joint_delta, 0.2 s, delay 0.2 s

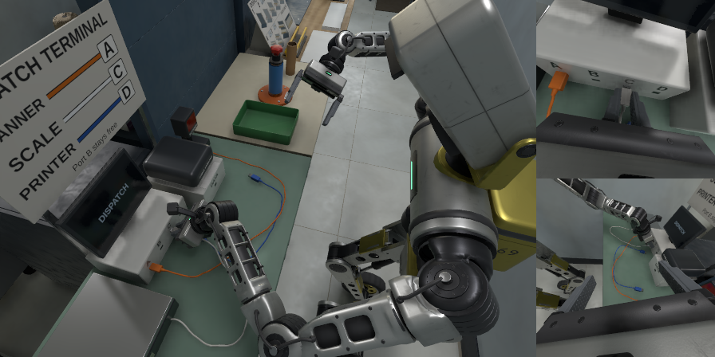R joints 55 92 -47 123 -37 55 -85, 361 -211 267, 23 84 -49, 91 0 42, 110. L joints 52 24 -56 85 20 -71 -129, 626 129 53, 70 1 -71, 1 -100 0, 17. Torso joints 372. Base. Camera 279 437 778, 18 -60 -78, -96 -29 0

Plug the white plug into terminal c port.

R500496500497497502502500 L512487500462502520489483 B500500500
